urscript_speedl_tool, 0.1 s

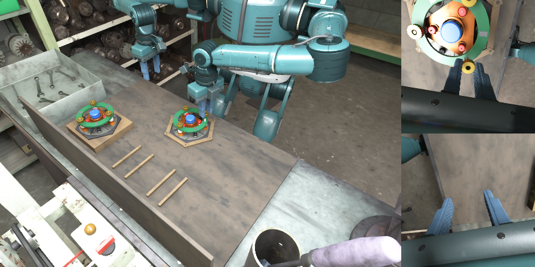R -183 512 823, -1 100 1, -55 0 -83, 50. L 16 551 646, 0 100 0, 77 0 64, 20. Base. Camera 650, 0 71 70, 100 0 0

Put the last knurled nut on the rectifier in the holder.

speedl(in_tool([0.000, 0.000, 0.000, 0.00, 0.00, 0.00]), a=5) # right
rq_move(140) # right
speedl(in_tool([0.000, 0.000, 0.000, 0.00, 0.00, 0.00]), a=5) # left
rq_move(255) # left
set_base([0.000, 0.000, 0.00])
